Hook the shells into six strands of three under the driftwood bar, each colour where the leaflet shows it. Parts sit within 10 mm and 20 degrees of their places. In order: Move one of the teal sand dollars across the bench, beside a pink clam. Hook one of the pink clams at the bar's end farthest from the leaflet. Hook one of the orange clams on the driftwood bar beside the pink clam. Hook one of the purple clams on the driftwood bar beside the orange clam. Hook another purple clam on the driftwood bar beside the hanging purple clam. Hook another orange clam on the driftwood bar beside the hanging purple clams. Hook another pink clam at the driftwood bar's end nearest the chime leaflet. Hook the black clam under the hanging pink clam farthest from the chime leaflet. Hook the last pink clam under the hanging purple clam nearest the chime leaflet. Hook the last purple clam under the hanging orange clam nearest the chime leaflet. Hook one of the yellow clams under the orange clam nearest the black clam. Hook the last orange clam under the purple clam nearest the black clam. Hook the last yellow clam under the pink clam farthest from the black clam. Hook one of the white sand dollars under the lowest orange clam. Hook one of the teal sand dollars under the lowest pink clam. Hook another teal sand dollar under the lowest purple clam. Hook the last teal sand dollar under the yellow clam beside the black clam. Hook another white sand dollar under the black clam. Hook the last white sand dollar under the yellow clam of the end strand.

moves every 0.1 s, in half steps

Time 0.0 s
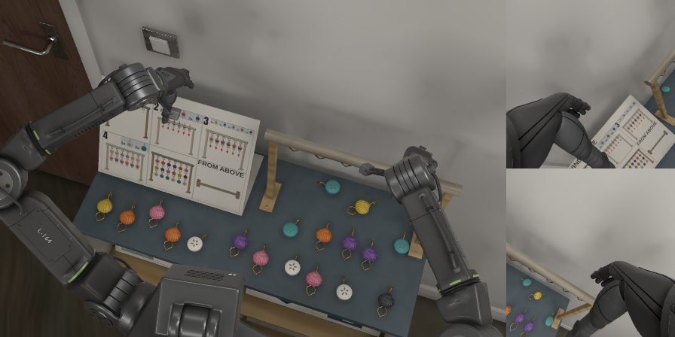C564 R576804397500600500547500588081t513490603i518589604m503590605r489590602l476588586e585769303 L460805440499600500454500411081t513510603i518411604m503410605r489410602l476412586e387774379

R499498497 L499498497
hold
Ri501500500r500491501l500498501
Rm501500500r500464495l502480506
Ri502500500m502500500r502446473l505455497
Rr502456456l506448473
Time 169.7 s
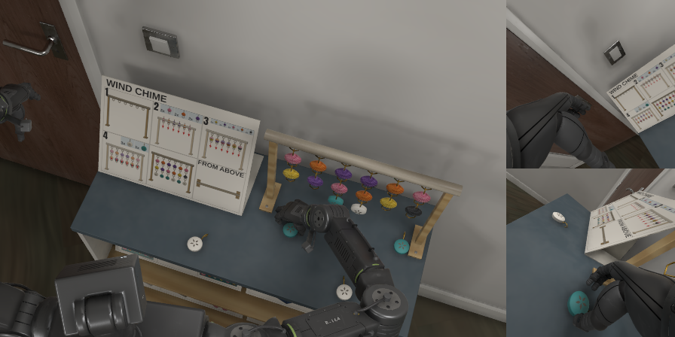C564 R525915413499600500422500563048t513509605i520570605m506570605r491534555l482533550e566841336 L383805430500600500485500401081t513510603i518411604m503410605r489410602l476412586e334774348

R501538498501500498500
R501528498
hold
hold
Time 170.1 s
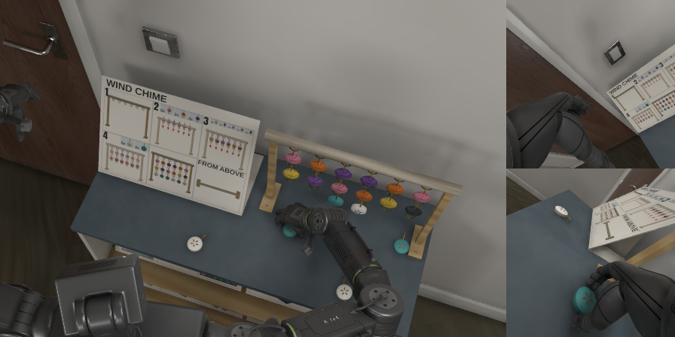C564 R525919413500600500422500563050t513508605i520571605m506571605r491534555l482533550e564843337 L383805430500600500485500401081t513510603i518411604m503410605r489410602l476412586e334774348

R499500497
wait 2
R499504497t500505500i500494500m500494500
R499506497500498500500t500511500i500489500m500489500
R499506497t500512500i500488500m500488500
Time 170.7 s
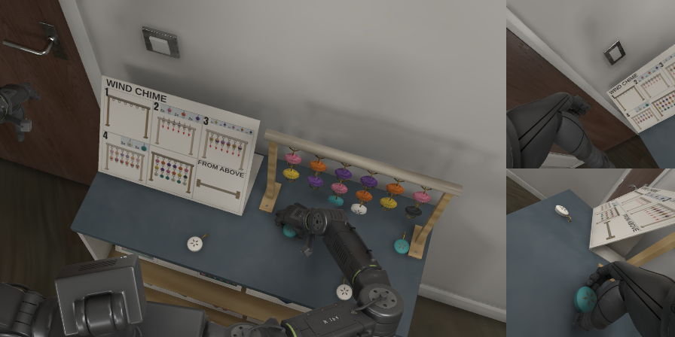C564 R525920413500600500422500562040t513513605i520566605m506565605r491534555l482533550e564844337 L383805430500600500485500401081t513510603i518411604m503410605r489410602l476412586e334774348

Rt500510500m500495500
Rt500502499i499499500m500499499
R501502498t501508498i499497499m500496498r500500499l500500499
Rt501514497i499494499m499493498r500500497l500500498
R501498498t501516497i499493499m499492498
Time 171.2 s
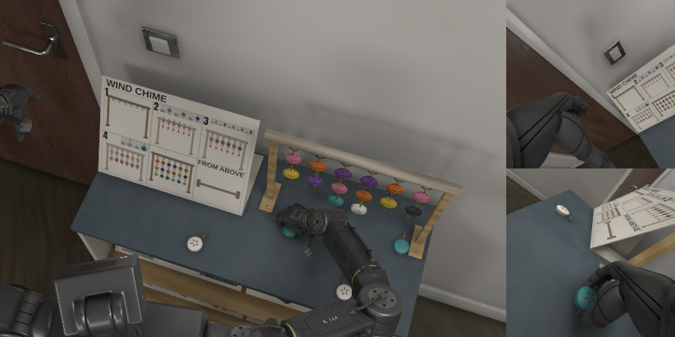C564 R525920413500600500421500562034t513515604i520562605m505562605r491534554l482533549e564844337 L383805430500600500485500401081t513510603i518411604m503410605r489410602l476412586e334774348

R501486498t501516497i499492499m500491498l501500498
R501474498503500499500i499492498r500500498l501500498
R501470498511498496500r500500498
R499470497520496489500r500500498l500500498
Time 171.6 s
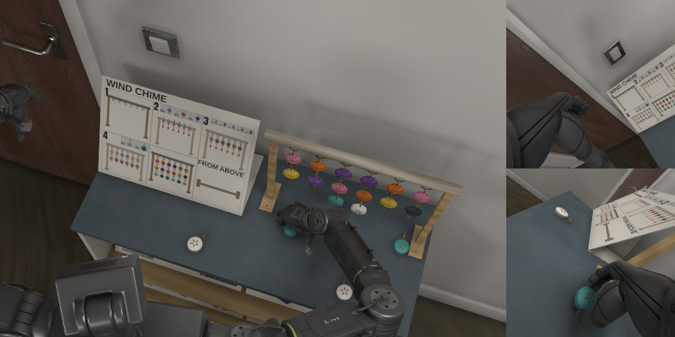C564 R525918413501600502421500562033t513516605i520561605m506562605r492534551l483533546e565842336 L383805430499600500485500401081t513510603i518411604m503410605r489410602l476412586e334774348

R499472497529494484500
R500470500537492481500i499493499r500500498l500500498
R501470503540490478500
R503472503543490477500
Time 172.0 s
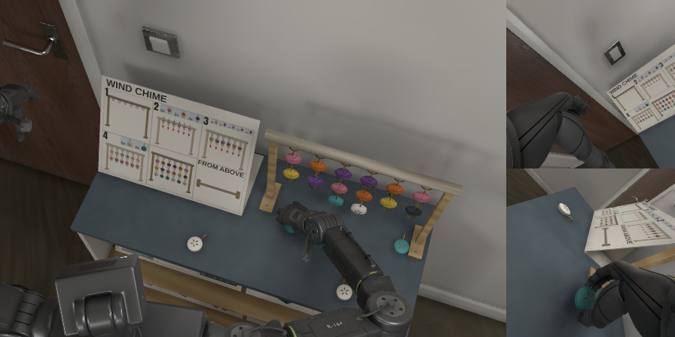C564 R526913414511597520419497558033t513516605i520561605m506562605r492534549l482533544e567839331 L383805430500600500485500401081t513510603i518411604m503410605r489410602l476412586e334774348

R505472504543490477500r500501498l500501499
R504474506543490477500
R506474507543490477500
R508476508543490477500
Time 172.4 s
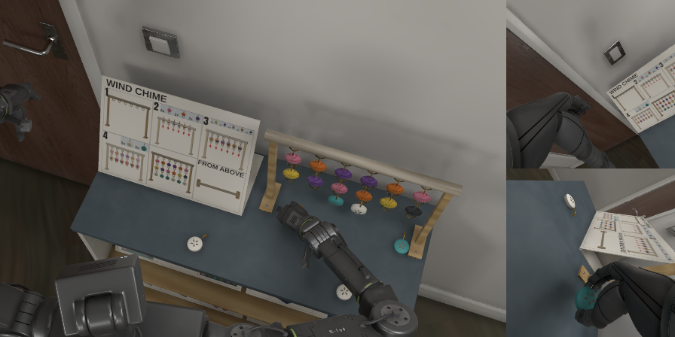C564 R527909416521587544415494553033t513516605i520561605m506562605r492535548l482534544e569839326 L383805430500600500485500401081t513510603i518411604m503410605r489410602l476412586e334774348

R512476507543490477500
R512478507541490477500
R514478508541488477500
R515478506544490475500
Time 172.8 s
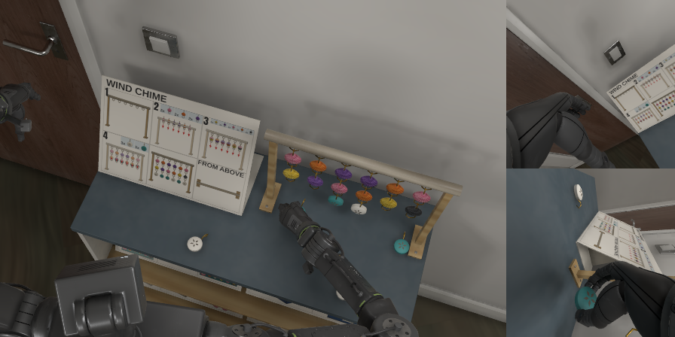C564 R529904418528572564411493546033t513516605i520561605m506562605r492535548l482534543e569843320 L383805430500600500485500401081t513510603i518411604m503410605r489410602l476412586e334774348

R515480505544490475500
R517480501544490475500
R519478497544490475500
R518478495544492475500
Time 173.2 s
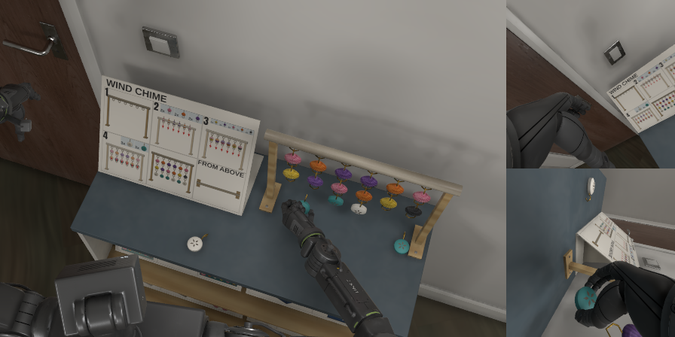C564 R532900420531550581408495538033t513516605i520561605m506562605r492535548l482534543e566851312 L383805430500600500485500401081t513510603i518411604m503410605r489410602l476412586e334774348

R518480493544492475500
R520484494544492475500
R517490496540494478500
R513496501535494480500
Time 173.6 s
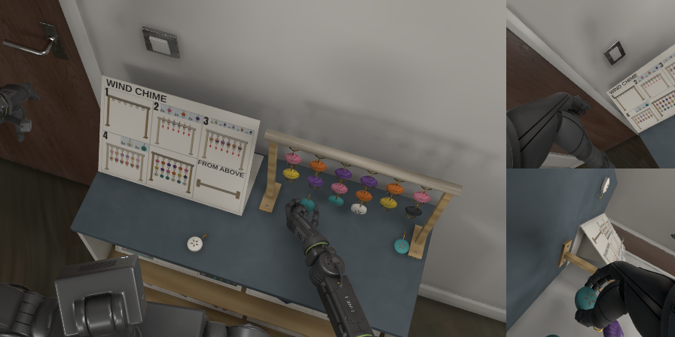C564 R535896420531525592405498532033t513516605i520561605m506562605r492535548l482534543e559863303 L383805430500600500485500401081t513510603i518411604m503410605r489410602l476412586e334774349

R507500503
R504500502
hold
hold
